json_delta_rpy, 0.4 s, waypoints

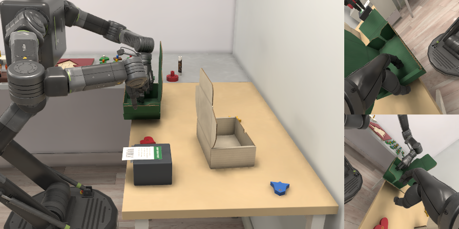R 373 -260 936, 7 31 -95, -3 95 31, 47, tips 15 15 124, 24 78 125, 6 78 125, -10 40 66, -21 39 60. L 386 69 824, 1 19 -98, 4 98 19, 64, tips 15 -5 124, 23 -83 125, 7 -84 125, -10 -41 65, -21 -39 59. Base. Camera 428 -1575 1455, 5 91 -40, 100 -5 1

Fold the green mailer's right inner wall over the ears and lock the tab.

{"right": {"position": {"x": 0.4, "y": -19.6, "z": -62.3}, "rotation": {"roll": 10.3, "pitch": 0.1, "yaw": 0.6}, "grip": 0.50, "thumb": {"thumb_x": -0.2, "thumb_y": 0.1, "thumb_z": -0.3}, "index": {"index_x": 0.0, "index_y": 0.1, "index_z": 0.0}, "middle": {"middle_x": 0.0, "middle_y": 0.1, "middle_z": 0.0}, "ring": {"ring_x": 0.0, "ring_y": 0.0, "ring_z": 0.1}, "little": {"little_x": 0.4, "little_y": 0.0, "little_z": 0.3}}, "left": {"position": {"x": -2.6, "y": 2.4, "z": -7.8}, "rotation": {"roll": 1.6, "pitch": 0.2, "yaw": -0.4}, "grip": 0.64, "thumb": {"thumb_x": 0.1, "thumb_y": -1.4, "thumb_z": 0.3}, "index": {"index_x": 1.0, "index_y": 0.4, "index_z": -0.3}, "middle": {"middle_x": 0.0, "middle_y": -0.2, "middle_z": 0.0}, "ring": {"ring_x": 0.0, "ring_y": 0.0, "ring_z": 0.1}, "little": {"little_x": 0.4, "little_y": 0.2, "little_z": -0.7}}, "base": {"forward": 0.1, "left": 0.0, "turn_left": 0.0}}
